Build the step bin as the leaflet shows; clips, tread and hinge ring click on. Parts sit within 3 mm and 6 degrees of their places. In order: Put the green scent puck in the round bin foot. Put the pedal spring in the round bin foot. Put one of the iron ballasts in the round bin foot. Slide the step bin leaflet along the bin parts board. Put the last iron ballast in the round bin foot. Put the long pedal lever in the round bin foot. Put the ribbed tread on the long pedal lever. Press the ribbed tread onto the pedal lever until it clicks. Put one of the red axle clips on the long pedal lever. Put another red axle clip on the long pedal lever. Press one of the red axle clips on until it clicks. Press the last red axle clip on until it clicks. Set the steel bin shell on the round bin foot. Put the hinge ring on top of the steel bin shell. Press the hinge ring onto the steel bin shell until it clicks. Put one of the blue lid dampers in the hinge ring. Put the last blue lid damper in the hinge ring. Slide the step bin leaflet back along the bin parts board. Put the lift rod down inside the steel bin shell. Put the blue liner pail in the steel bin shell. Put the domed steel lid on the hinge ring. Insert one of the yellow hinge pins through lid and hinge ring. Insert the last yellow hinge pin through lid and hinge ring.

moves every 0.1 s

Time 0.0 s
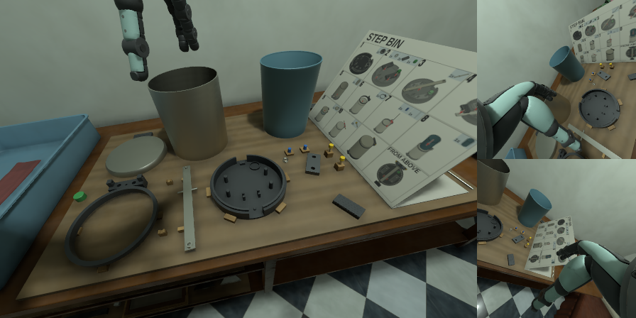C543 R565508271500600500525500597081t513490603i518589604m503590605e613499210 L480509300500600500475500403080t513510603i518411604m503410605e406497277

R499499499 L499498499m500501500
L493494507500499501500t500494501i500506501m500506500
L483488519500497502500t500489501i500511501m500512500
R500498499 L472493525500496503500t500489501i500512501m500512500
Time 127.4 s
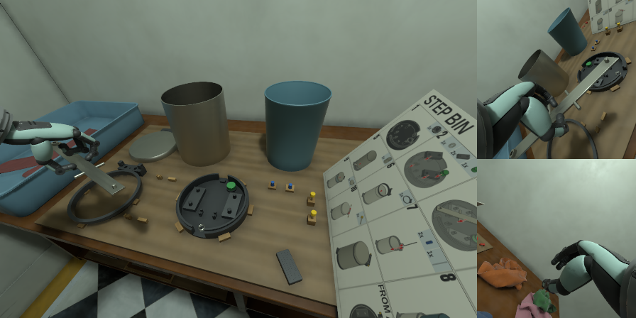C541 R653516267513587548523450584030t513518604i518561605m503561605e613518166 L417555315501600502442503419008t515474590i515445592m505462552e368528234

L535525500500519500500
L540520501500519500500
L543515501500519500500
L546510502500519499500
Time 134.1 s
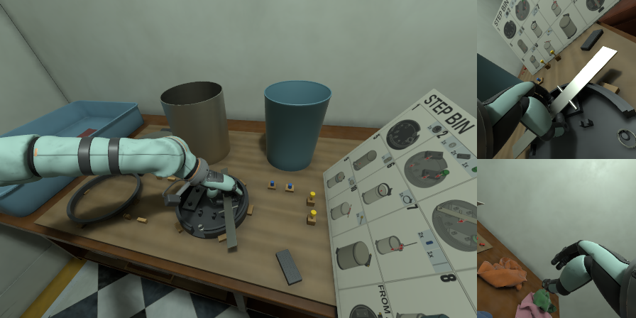C541 R653516267513587548523450584030t513518604i518561605m503561605e612518165 L484599321503600501401504486004t515473589i516450590m505463559e396534291

hold
Lt500496499i500505499m500500498
Li500503499m500500498
L500498499t500499500i500502500m500500498
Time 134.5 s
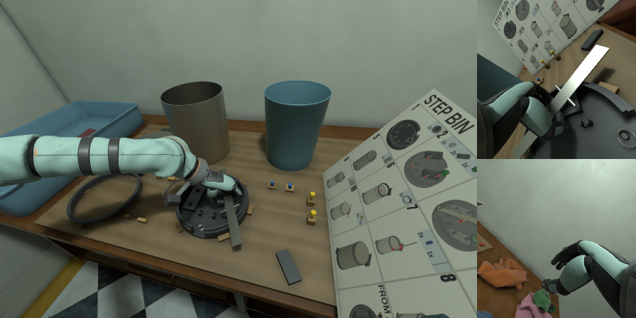C541 R653516267513587548523450584030t513518604i518561605m503561605e612518165 L484599321503600501401504486001t515471589i516453591m505463556e396534291

L500497499i500501500m500500498
Lt500499500m500500499
Lm500500501
Lt500499501i500501500m500500502
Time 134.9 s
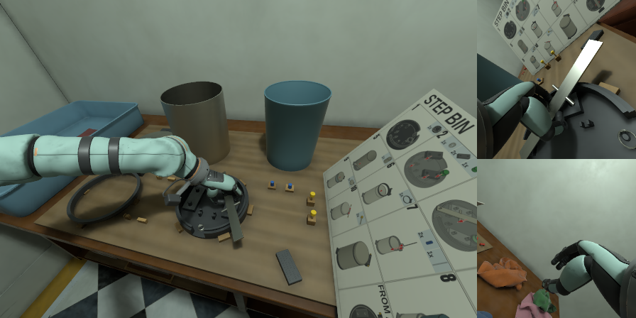C541 R653516267513587548523450584030t513518604i518561605m503561605e612518165 L484599321503600501401503486001t515471589i515453591m505463555e396534291

Lm500500503
Lt499500501m500500503
L499496499m500500503
L499495499e503496501
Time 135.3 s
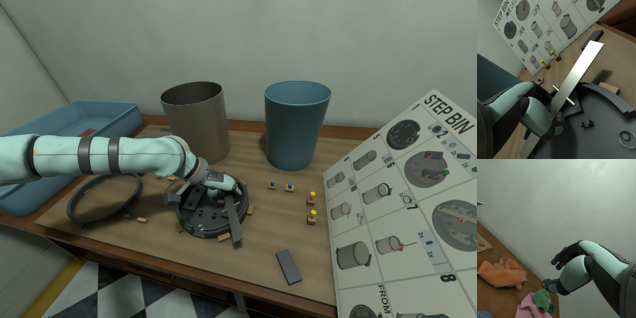C541 R653516267513587548523450584030t513518604i518561605m503561605e612518165 L484599321503600501401503486001t515471591i515452592m505463558e396534291

L500494499m500500502
L500494499
hold
Lm500500501
